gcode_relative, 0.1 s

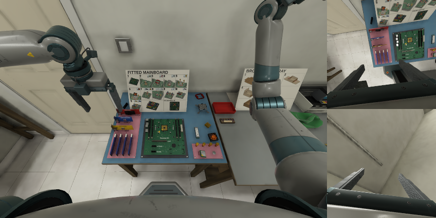R 531 -456 822, -41 -37 84, -41 -74 -53, 128. L 443 253 325, 0 0 -100, 0 -100 0, 128. Base. Head 0 52. Camera 131 0 722, 61 0 -79, 0 -100 0

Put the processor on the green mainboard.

T1 G91 G1 X1.7 Y10.4 Z-2.8 A-4.3 B2.0 C-0.7 S128.0
